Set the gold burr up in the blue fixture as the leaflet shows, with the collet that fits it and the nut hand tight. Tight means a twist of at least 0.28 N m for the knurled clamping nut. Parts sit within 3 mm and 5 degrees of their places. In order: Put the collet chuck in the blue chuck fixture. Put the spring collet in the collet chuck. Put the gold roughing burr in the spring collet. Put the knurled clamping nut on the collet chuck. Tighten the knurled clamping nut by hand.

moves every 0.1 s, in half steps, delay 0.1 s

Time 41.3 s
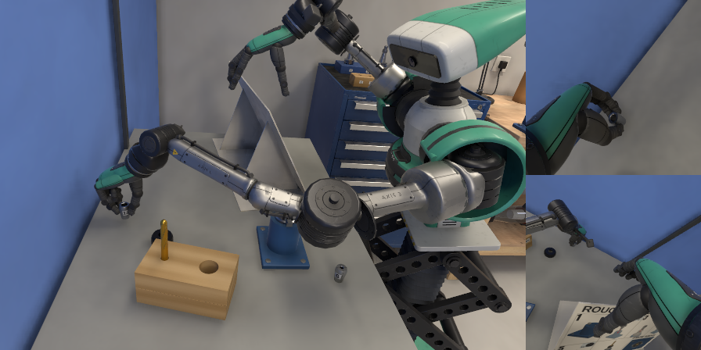C530 R503565454500600500400500508096t515488623i521606624m504606625r487607622l472604602e555542530 L436628420500600501597500474014t516469624i524440625m507441625r490459557l478459551e536593381

L502470500
L500478500
L500488500
hold
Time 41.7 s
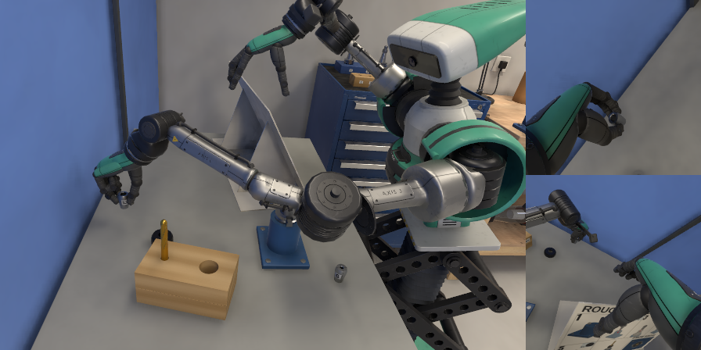C530 R503565454500600500400500508096t515488623i521606624m504606625r487607622l472604602e555542530 L436621420500600501597500474014t516469624i524440625m507441625r490458556l478458551e536590381

hold
L513480499498508500500
L529462499498516500500e510488469
L557450494500524500500
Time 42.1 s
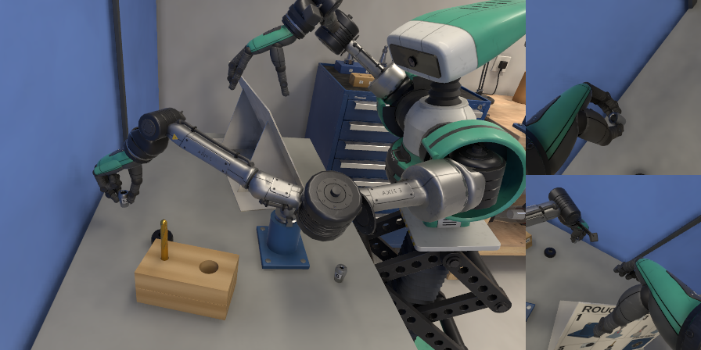C530 R503566454500600500400500508096t515488623i521606624m504606625r487607622l472604602e555542530 L437620420500600500596500472014t516469624i524440625m507441625r490458556l478458551e536590381

L583450490502532500500
L598456485500534500500
L602460486500536498500
L606464487501536496500
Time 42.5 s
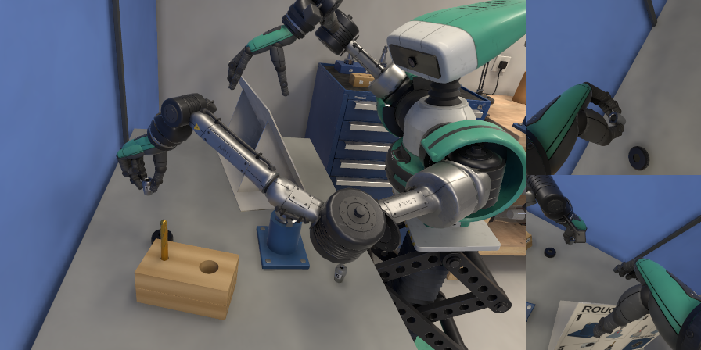C530 R503565454500600500400500508096t515488623i521606624m504606625r487607622l472604602e555542530 L453610418498600500588501453014t516469624i524440625m507441625r490458556l478458551e542590366

L606468487501536496500e548496438
L606470487501536496500
L609472486501536496500
L609474486500536498500
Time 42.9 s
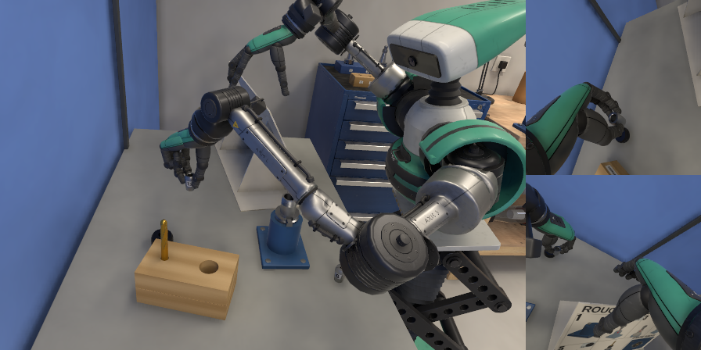C530 R503565454500600500400500508096t515488623i521606624m504606625r487607622l472604602e555542530 L475603416499600500572501431014t516469624i524440625m507441625r490458556l478458551e553590353

L609476486500536498500
L609478486501536496500
L609480486501536496500
L608484488500536498500e564478460
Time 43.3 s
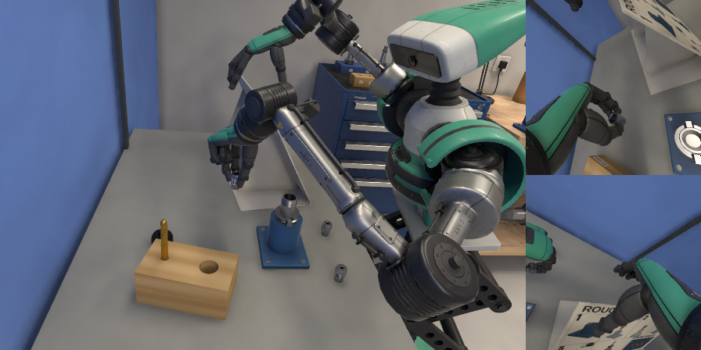C530 R503566454500600500400500508096t515488623i521606624m504606625r487607622l472604602e555542530 L499598413499600500552500415014t516469624i524440625m507441625r490458556l478458551e565589342

L604488489500536498500e565474465
L585492490501528496500
L560496492501518496500
L530498495500510498500
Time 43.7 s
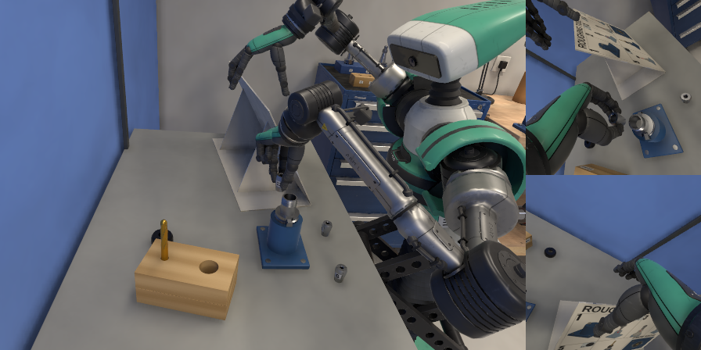C530 R503565454500600500400500508096t515488623i521606624m504606625r487607622l472604602e555542530 L520595410499600500530500405014t516469624i524440625m507441625r490458556l478458551e578584335

hold
Lt503483495r500499499
hold
hold
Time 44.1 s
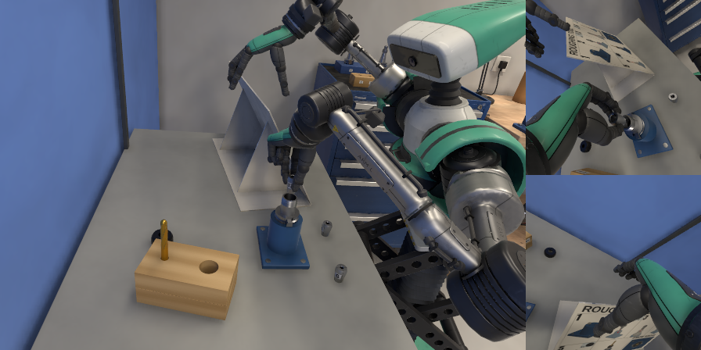C530 R503566454500600500400500508096t515488623i521606624m504606625r487607622l472604602e555542530 L524595410499600500525500403014t516469624i524440625m507441625r490458556l478458551e581583334

L502502500500500498500
L500504500
L500506500
L500506500
